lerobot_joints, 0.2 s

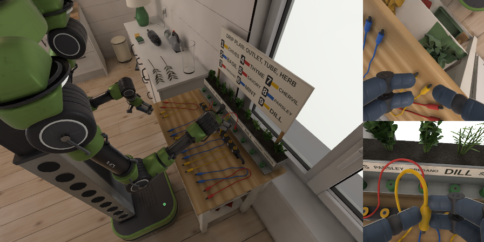R joints -7 2 109 39 -73 73, 612 -82 898, 71 3 -70, 13 -99 9, 4, tips 0 -10 127, 12 11 130, -12 12 130. L joints -6 -40 143 -19 -104 -45, 270 225 843, 44 -21 -87, -53 73 -44, 18, tips 0 18 129, 12 -17 131, -12 -17 131. Torso joints 600. Base. Camera 249 -542 1608, 18 62 -77, 92 -37 -9
{"right_j1.pos": -7.5, "right_j2.pos": 2.1, "right_j3.pos": 109.1, "right_j4.pos": 38.9, "right_j5.pos": -72.7, "right_j6.pos": 72.8, "right_grip.pos": 3, "right_thumb_x.pos": 0.0, "right_thumb_y.pos": -9.8, "right_thumb_z.pos": 126.8, "right_index_x.pos": 11.5, "right_index_y.pos": 11.5, "right_index_z.pos": 129.8, "right_middle_x.pos": -11.5, "right_middle_y.pos": 11.6, "right_middle_z.pos": 130.0, "left_j1.pos": -5.6, "left_j2.pos": -40.3, "left_j3.pos": 143.0, "left_j4.pos": -18.8, "left_j5.pos": -103.7, "left_j6.pos": -45.3, "left_grip.pos": 15, "left_thumb_x.pos": 0.0, "left_thumb_y.pos": 18.3, "left_thumb_z.pos": 129.4, "left_index_x.pos": 11.5, "left_index_y.pos": -17.0, "left_index_z.pos": 130.9, "left_middle_x.pos": -11.5, "left_middle_y.pos": -17.2, "left_middle_z.pos": 131.1, "t1.pos": 599.7, "forward.pos": 0.0, "left.pos": 0.0, "turn_left.pos": 0.0}

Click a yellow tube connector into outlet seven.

{"right_j1.pos": -6.5, "right_j2.pos": -4.2, "right_j3.pos": 101.2, "right_j4.pos": 53.0, "right_j5.pos": -49.4, "right_j6.pos": 42.9, "right_grip.pos": 0, "right_thumb_x.pos": 0.0, "right_thumb_y.pos": 5.6, "right_thumb_z.pos": 116.8, "right_index_x.pos": 11.5, "right_index_y.pos": -1.0, "right_index_z.pos": 123.3, "right_middle_x.pos": -11.5, "right_middle_y.pos": -1.2, "right_middle_z.pos": 122.9, "left_j1.pos": -5.6, "left_j2.pos": -40.3, "left_j3.pos": 143.0, "left_j4.pos": -18.9, "left_j5.pos": -103.7, "left_j6.pos": -45.3, "left_grip.pos": 15, "left_thumb_x.pos": 0.0, "left_thumb_y.pos": 18.4, "left_thumb_z.pos": 129.9, "left_index_x.pos": 11.5, "left_index_y.pos": -17.4, "left_index_z.pos": 131.0, "left_middle_x.pos": -11.5, "left_middle_y.pos": -17.9, "left_middle_z.pos": 131.3, "t1.pos": 599.7, "forward.pos": 0.0, "left.pos": 0.1, "turn_left.pos": 0.0}
